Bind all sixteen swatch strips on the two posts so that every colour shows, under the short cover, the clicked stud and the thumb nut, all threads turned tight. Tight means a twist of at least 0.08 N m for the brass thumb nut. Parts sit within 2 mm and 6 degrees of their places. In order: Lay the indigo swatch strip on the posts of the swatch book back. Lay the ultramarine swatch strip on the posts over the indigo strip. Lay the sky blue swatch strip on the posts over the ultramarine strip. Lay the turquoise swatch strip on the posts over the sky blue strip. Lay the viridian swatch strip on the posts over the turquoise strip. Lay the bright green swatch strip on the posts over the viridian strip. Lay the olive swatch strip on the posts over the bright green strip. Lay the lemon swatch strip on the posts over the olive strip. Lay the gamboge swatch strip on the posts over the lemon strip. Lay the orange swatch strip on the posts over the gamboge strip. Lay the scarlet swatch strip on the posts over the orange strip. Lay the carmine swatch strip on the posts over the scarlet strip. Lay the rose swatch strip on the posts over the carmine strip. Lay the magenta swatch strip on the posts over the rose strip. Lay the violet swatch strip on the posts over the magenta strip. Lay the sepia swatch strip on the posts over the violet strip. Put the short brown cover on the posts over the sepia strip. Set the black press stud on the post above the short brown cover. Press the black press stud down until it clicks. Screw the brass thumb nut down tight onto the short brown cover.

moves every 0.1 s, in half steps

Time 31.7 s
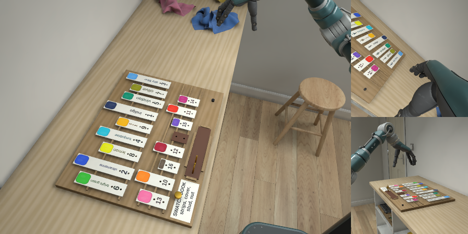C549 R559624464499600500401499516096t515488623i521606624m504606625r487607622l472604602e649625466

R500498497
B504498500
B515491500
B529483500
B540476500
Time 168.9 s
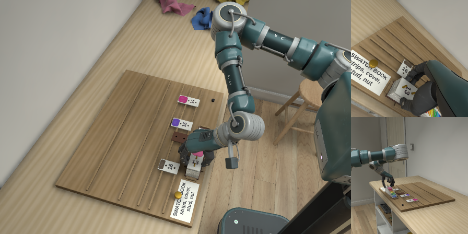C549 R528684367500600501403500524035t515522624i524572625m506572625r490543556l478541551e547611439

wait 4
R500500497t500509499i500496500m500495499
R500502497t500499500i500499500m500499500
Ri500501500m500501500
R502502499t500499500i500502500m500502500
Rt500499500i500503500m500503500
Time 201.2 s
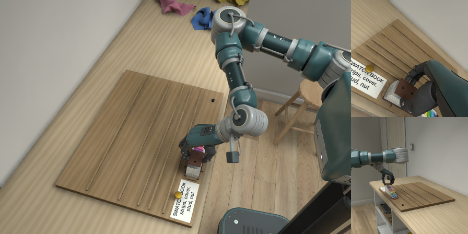C549 R527678368499600500404499527035t515521624i524571625m506571625r490542556l478542551e548615442

R502506496502494499500
R502510496502494499500
R502510499
R502510499
R502508499
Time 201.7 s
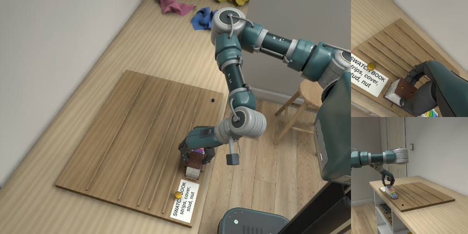C549 R528681368500600501403500524035t515521624i524571625m506571625r490542556l478542551e548616442

hold
hold
Rt500516497m500492497r500501500
R503502497t500508499i500496499m500496499
Rt501500500i500501500m500500501r500499500
Rt501499500m500501500r500499500
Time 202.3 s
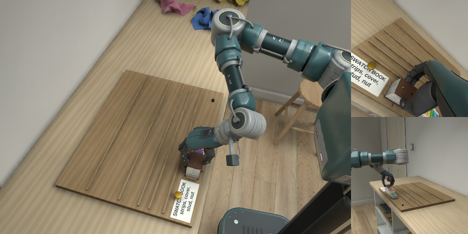C549 R528681368500600501403500524037t515520624i524572625m506572626r490542556l478542551e548617442

R500502497t500499500i500502500m500502500
Rt500498500i500502500m500502499
R503498497i500502500m500502500
R503486497
R502474499i500501500m500502500r500499502l500499503
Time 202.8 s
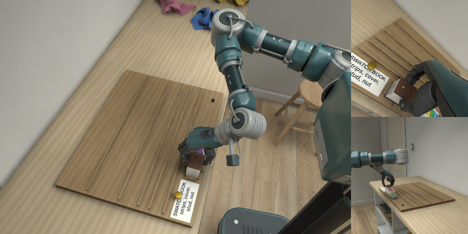C549 R528681367500600501403500524042t515518624i524575625m506574625r490542556l478542551e548617442

R500466497r500499506
R500464497l501498506
R503476497l501499503
Rr500500502
Rr500500502l500500502
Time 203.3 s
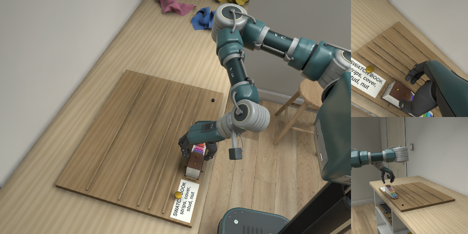C549 R528674368500600501403500524043t515518624i524575625m506576625r490540563l479539556e548613443

hold
Rr500500502
Rt500497501i499505501m500495498l500500502
Rt500488502i497515502m499480487
Rt500478500i495524500m499473471
Rt500475498i494524497m500475456r500500501
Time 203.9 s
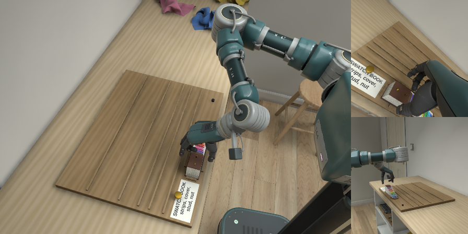C549 R528674368500600501403500524057t515501626i520595627m505551603r490540565l478539559e548613443

Rt500482497i494515496m501487468
hold
Rm500499494
Rm500500495
hold
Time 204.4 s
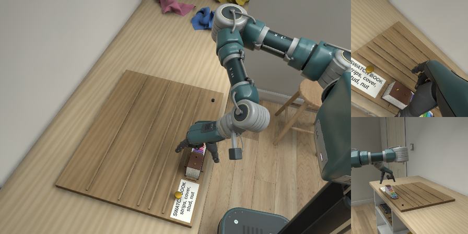C549 R528674368500600501403500524072t515488623i515606623m506543575r490540566l478539559e548613443

hold
R504500507t500503501i500490502
R507502518501496502500t500508501i500485502
R513506538500484500500t500511501i500483496
R517508556500468500500t500512500i500487490e564496587
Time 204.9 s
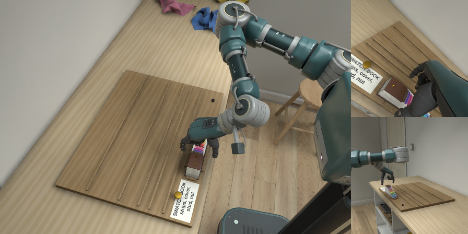C549 R529675373500600501401500517053t515497624i515587623m506543575r490540566l478539559e551613448

R523512582500452500500t500510497i501488483e606490623
R529514598500440500500t500511491i501490487
R532516608499434498500t500513483i501490493
R533518610499432498500i501490498
R529514598500438500500t501510491i501495500e683502575
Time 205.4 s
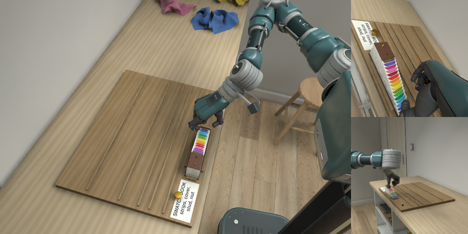C549 R537680399500600501407501464026t516516608i517570608m506543574r490540566l478539559e590613479

R524512586501446502500t501510497i500495500e649500543
R519510577500450500500t501510499i500497500
R521510579500452500500t500499499
R521512579500452500500t500495500i500499500
R522512580500452500500t501500500i500499500
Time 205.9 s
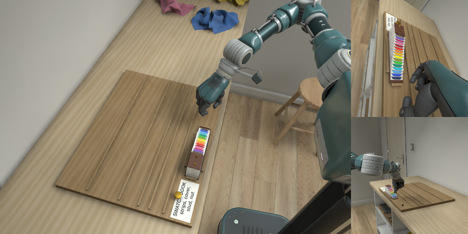C549 R542682420499600501430500429020t517520606i517567608m506543574r490540566l478539559e620616485

R524514583502448499500t500502500
R527514587502444499500t500504500
R527518589500438500500t500504500
R525522588500434500500t500504499i500496499m500500499r500500499l501500499
R519532564500442500500t500501500i500499500m500501500r500500501l501500500
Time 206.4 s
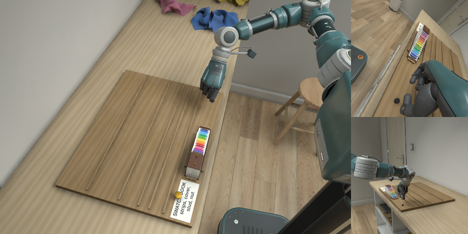C549 R548687443499600501473500404013t517527606i518565607m506543574r490540565l479539559e628618485

R511542535500454500500t500501500i500499500
R506540511502470499500i500502500
R503526500i500501500
R503510497502496499500
hold
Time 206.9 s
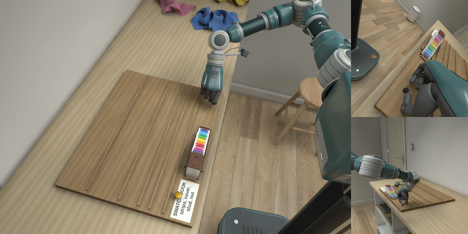C549 R549694446500600501491501400013t517527606i518566608m506544574r491540566l479539559e622618485

hold
hold
R500510497
R500518497501500502500
R500520497
R502512499
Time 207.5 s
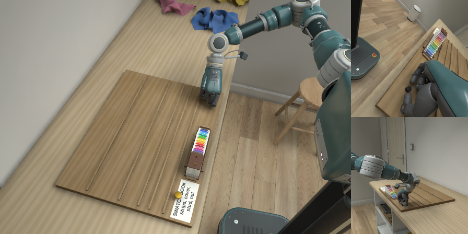C549 R549698446499600501491501400013t517527606i518566608m506544574r491540566l479539559e621618485

R502506499
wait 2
Rt501503500i500497500
Rt500505500i500495500
Rt500505500
Rt500503500i500495500
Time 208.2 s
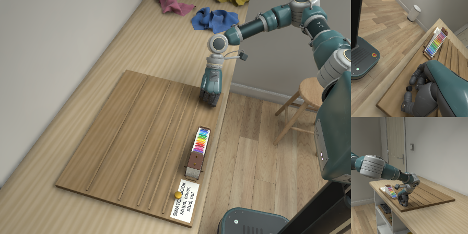C549 R549698446499600501491501400007t517531606i518563608m506544574r491540566l479539559e621618485

Ri500495500
Rt500501500i500495500
Rt500502500i500495500
Rt500503500i500495500
Rt500500499i500499499
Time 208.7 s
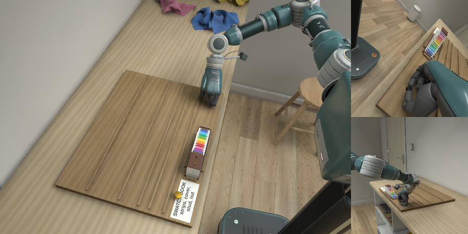C549 R549698446499600501491501400002t517534607i518557608m506544574r491540566l479539559e621618485

Rt501502498i501497498m500500499r500500498l500500499
Rt501505497i501495497m500500497r500500497l500500497
Ri501495497
R502498496t501506498i501494497m500500497r500500497l500500497
R502490496m500500497r499500497
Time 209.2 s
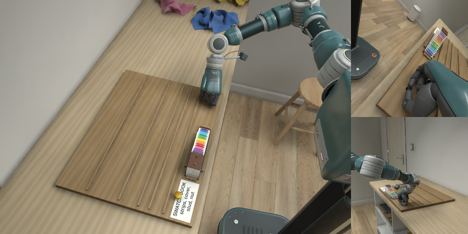C549 R549698446499600501491501400001t518534606i519556608m506544572r491540564l479539557e621618485

R502478496m500500497l501501498
R499458493498500501500m500500497r500500497l501501498
R496446480497500500500
R487450446m500500497r500501497l500500498
R477462412e459484497
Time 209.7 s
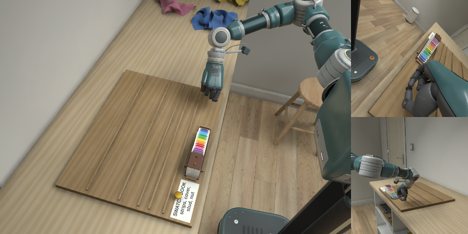C549 R548690443499600500491500400001t518534606i519556608m506544567r490540560l479540554e622617485

R473474391m500500497r500501498l500500498e439480495
R469478383497500500500e427480493
R471482382m500501498r500501498l500501499e420480488
R472482381496500501500e415478482
R472482381e409476474
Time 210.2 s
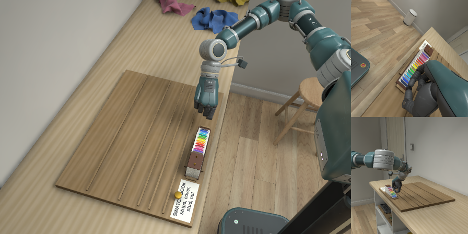C549 R540684416500600499491499400001t518534606i519556608m506545563r490542557l479541551e602612483

R471480382r499501499e405476466
R471480382498500501500e405476459
R472482383e407476452
R471484389496500501500e412476446
R475486399e422480445
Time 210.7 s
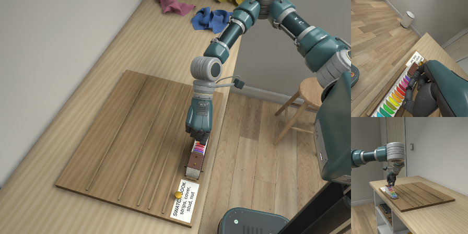C549 R532679383500600497491497400002t518534606i519556608m506545563r490543556l478541551e576605471

R480494418
R487504440498500501500
R493512467497500503500
R500512487
R502508499
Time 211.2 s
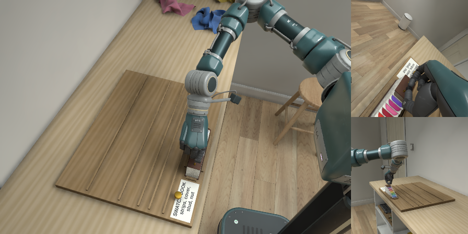C549 R528680370499600496491496400002t518534606i519556608m506545563r490543556l478541551e566604463

hold
hold
R502500496
hold
R502504496
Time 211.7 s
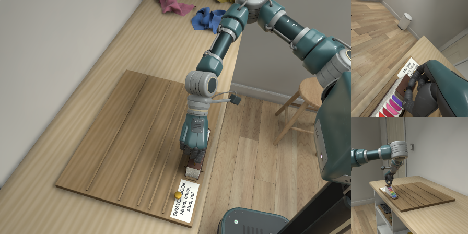C549 R528680371499600495491495401002t518534606i519556608m506545563r490543556l478541551e566604463

R502508496
R500510497
R502510499
R502510499
hold
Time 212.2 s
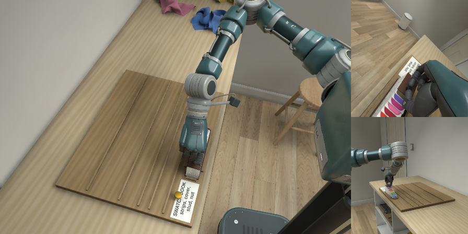C549 R528683371499600495491495401002t518534606i519556608m506545563r490543556l478541551e565606463

R502502496
R502502496500500500500
hold
Rt500504498i501495497
Rt500501499i500498499
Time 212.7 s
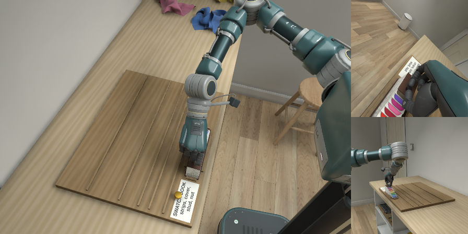C549 R528683370499600495491495401002t518534606i519556608m506545563r490543556l478541551e565606463

R502502499t500499500i500501500
Rt500498500i500502500
R500500497t500498500i500502500
R500496497t500497500i500503500
R502490496t500494501i499508500m500500502r500499501l500499501
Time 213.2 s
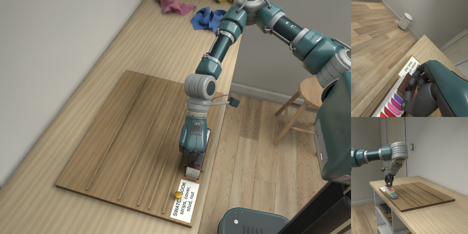C549 R528683370499600495491495401005t518532606i519559608m506545563r490543556l478541551e565606463

R502484490503500500500t499490501i498513500m500499505r500497503l501498503
R502482483504500499500m500500506r500498506l500498505e489474483
R501488473507500499500t499496499m500500506e480472475
R500496469508500501500m500500505r500500503l500500502e475478469
R503502475507500499500m500499504r500500502l501500502e478486474
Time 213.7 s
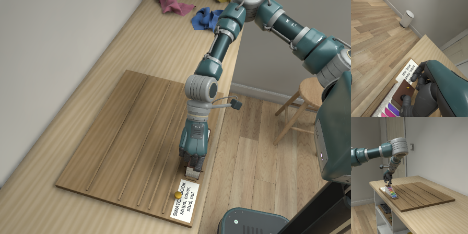C549 R528680366499600500491500400021t517522606i517572608m506544572r490540562l478539556e561601458

R501506486m500499503r500500502
R502508496r500500502l501500502
R503510497r500500502l500500502
R503512500r500500502
R503518500t500500501r500500502
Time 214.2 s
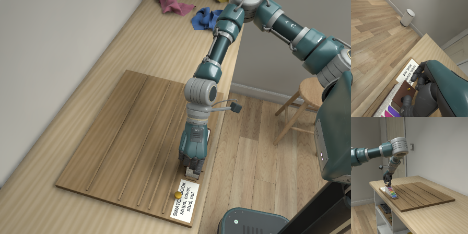C549 R528682365499600501491501400020t516523604i517572608m506543574r490540565l478539559e560600456

R503524500
R503528500
R504528499t500498503
hold
Rt500497504
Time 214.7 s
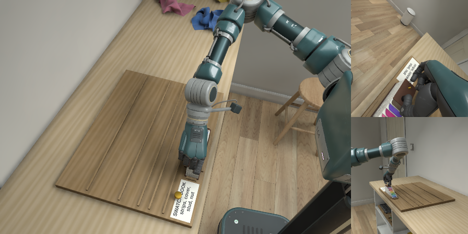C549 R527682365499600502491502400018t517524603i517572608m506543574r490540566l478539559e559601455

Rt500496505
hold
R505516496t500496506
R505508496t500496506
R503500495t500495506
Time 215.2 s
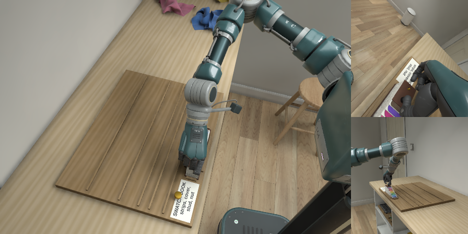C549 R528682365500600502491502400020t517522606i517572608m506543574r490540566l478539559e559600455

R505494496t500496505
R503488497
R502480496498496501500
R496466485498484501500t500500499e496500495
R486460470500470500500t500503497e479510478
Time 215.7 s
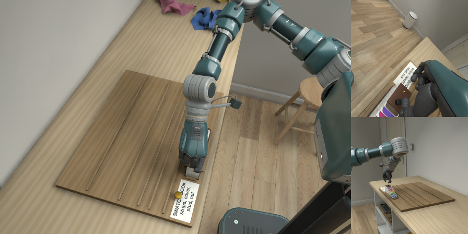C549 R527677364499600501495501400024t517519610i517572608m506543574r490540566l478539559e559600455

R468484446500456500500t500503497e451534447
R456518425502446499500t500502498e430560418
R457550422500440500500e429576403
R464564434500442500500e443576405
R475564453500450500500e457568416
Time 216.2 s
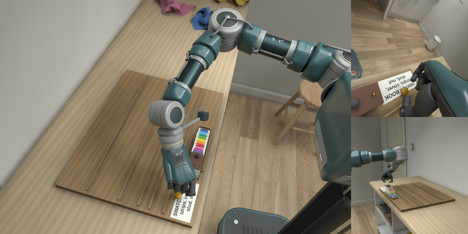C549 R516684347500600501544501410021t517522607i517572608m506543574r490540566l478539559e545613436

R482552466500460500500
R491534479498476501500
R497520490498490501500
hold
hold
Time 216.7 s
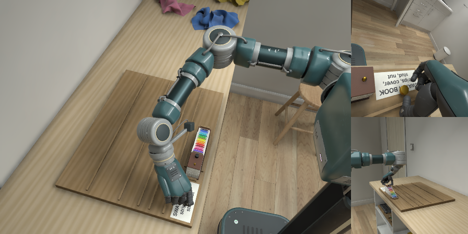C549 R515691344500600501557501418021t517522607i517572608m506543574r490540566l478539559e541622426

hold
R502514499
R503526500
R504526499
R502514499501500502500
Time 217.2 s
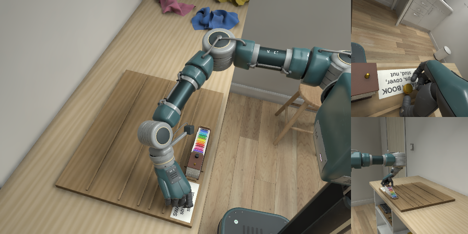C549 R515695344500600501557501418021t517522607i517572608m506543574r490540566l478539559e541624426

R502508499
hold
hold
hold
Rt501504499i501495500
hold
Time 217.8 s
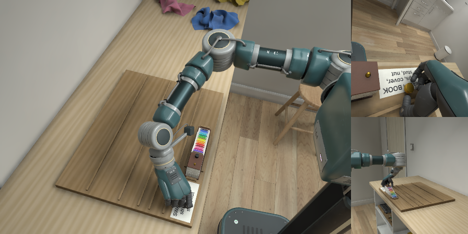C549 R515696344499600501557501418017t517524606i517569608m506543574r490540566l478539559e541625426

Ri500495500
Rt500502500i500495500
Rt500502500i501495500
Rt500502500i501495500
Rt500503500i501495500
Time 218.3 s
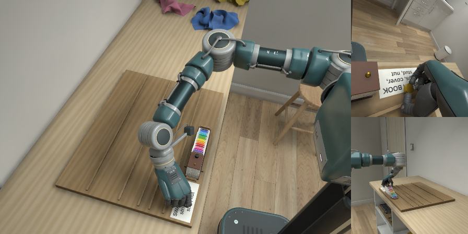C549 R515696344499600501557501418011t517528606i518563608m506543574r490540566l478539559e541625426

Rt500504500i500497500
Rt500501500i500498499
Rt500504498i500495497m500500498r500501498l501500498
Rt501507496i502492495m500500497r500500497
Rm500500497r500500497l501501497
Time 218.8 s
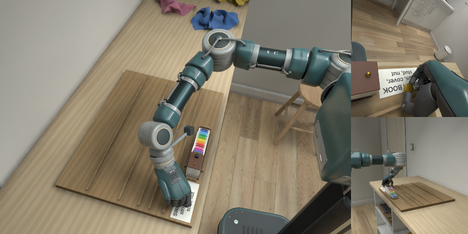C549 R515696344499600501557501418008t518530606i518562608m506543572r490540564l479539557e541625426

R503494497t501508497i502490495m500500497r500500497
R503484497500498500500m500500497r500500497l501501498e499490498
R502474499500490500500m500500497r500500497l500500498e498484494
R502470499500478500500m500500497r500500497l500500498e495488484
R502468499500462500500e492490471
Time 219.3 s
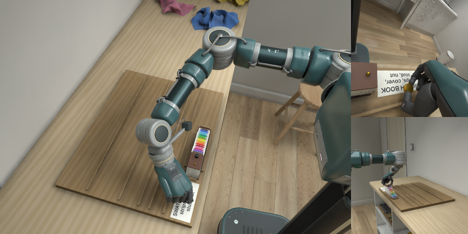C549 R515691344499600501565501424008t518530607i518562608m506544567r490540560l479540554e540622425

R504470502502446499500m500500497r500501497l500501498e488494453
R508470506500436497500e488494450
R512474511500432497500e490492454
R514478517502432499500i502489495m500501498r500501498l500501498e493492459
R515478519502432499500e491488464
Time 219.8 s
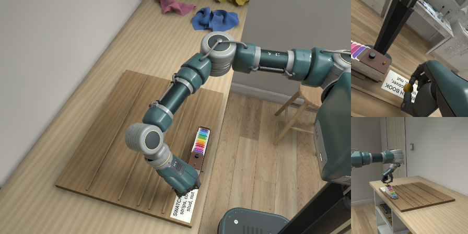C549 R516685347500600501594500466008t518530607i518562608m506544564r490541557l478541552e538620415

R516482520502434499500e493486469
R516484523502434499500t500508496m500501499r499502499e496488473
R516486523502434499500e498490478
R516486523502432499500e498486478
R516484523502432499500e500482487
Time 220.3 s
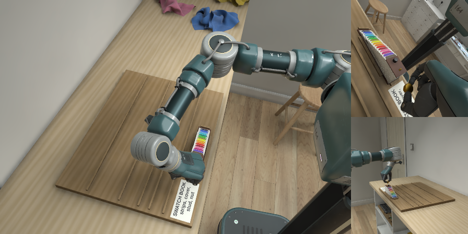C549 R521680353500600501595499530008t518530607i519562609m506545562r490543555l478542551e537616409

R519484523500434497500e500478490
R518484522499434498500
R518488522500434500500
R516486523502434499500
R517486524502434499500e504458502
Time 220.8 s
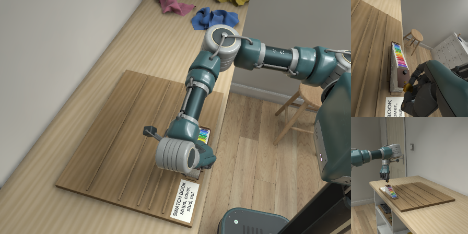C549 R525677360501600502563498578008t518530607i519562609m506545562r489543555l478542551e537611409

R517490524502440499500e507448505
R519496523500450500500e506458508
R514504517499466498500
R508508509500484500500
R504510502502496499500
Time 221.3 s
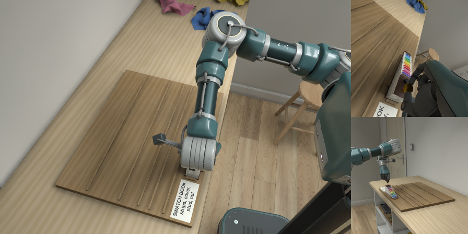C549 R528677364500600502535498594008t518530607i519562609m506545562r489543555l478542551e539603411

hold
hold
hold
R502502499498500501500
R503506497
R503508497498500501500
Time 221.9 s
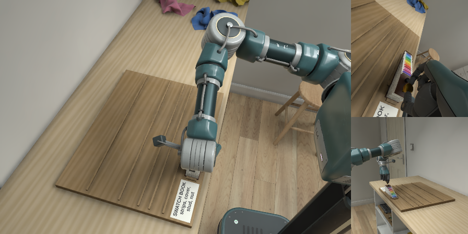C549 R528678364500600502535498594008t518530607i519562609m506545562r489543555l478542551e538604411

R503506497
R502506499
hold
R502504499
R503504497
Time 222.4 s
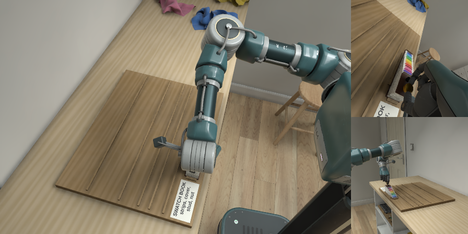C549 R528680364500600501535499594008t518530607i519562609m506545562r489543555l478542551e538605411

hold
hold
hold
hold
Re498518504
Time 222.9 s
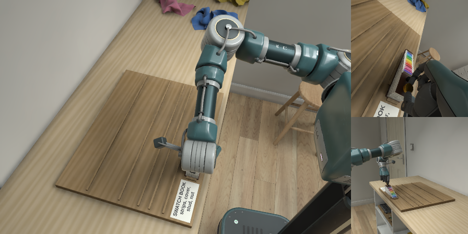C549 R528680364500600501535499594008t518531607i519562609m506545562r489543555l478542551e538605411

Re497536513
R500500497500502500500e497542513
R500500497498520501500e499512506
R500500497498544501500e501496504
R500500497498576501500
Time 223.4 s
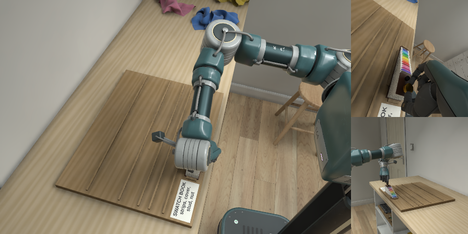C549 R528680364500600500553500585008t517531607i519562609m506545562r489543555l478542551e538610413

R499500496498604501500e504518530
R499500496500620500500
R499500496500624500500e512512555
R497500497500624500500e520520574
R499500498501622502500
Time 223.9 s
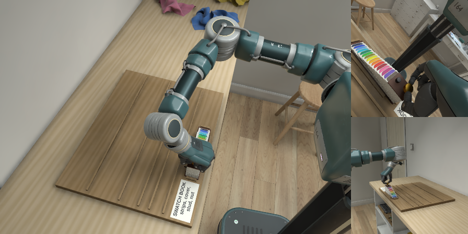C549 R527680363499600501600501497008t517531607i519562609m506545562r489543555l478542551e541614425

R499500498501622502500
R497500500501622502500
R498500501498624501500
R498500501500624503500e558472592
R501500502500616503500e555454577
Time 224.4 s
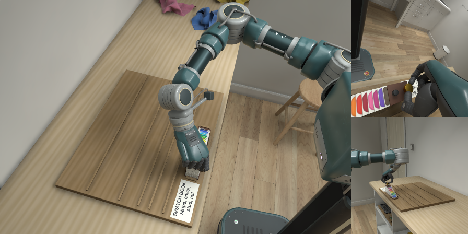C549 R526680364500600502544502410008t517531607i519562609m506545562r489543555l478542551e552615449

R501500502500608503500e547442554
R501500502498594501500
R503500500498574501500
R503500500500558503500e514434499
R503500500501552502500
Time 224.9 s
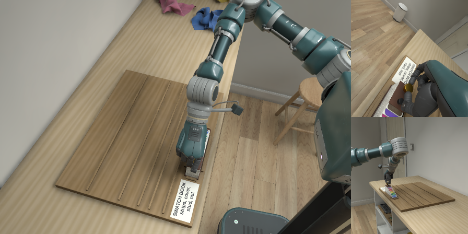C549 R526680364499600501476500403008t517531607i519562609m506545562r489543555l478542551e560600456

R504500499501552502500e505442483
R504500499502552499500
R504500499500552500500
R504502499500554500500
R504500499500556500500
